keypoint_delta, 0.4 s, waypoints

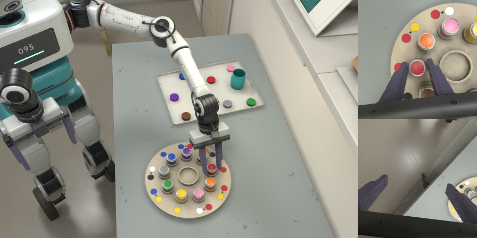R -352 809 539, 0 100 0, 79 0 62, 128. L 124 1071 647, 11 94 -32, -94 0 -34, 43. Camera 1123, 0 78 63, 100 -1 0

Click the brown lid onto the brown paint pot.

R500500500500500500500500500 L499469502500501500500500500
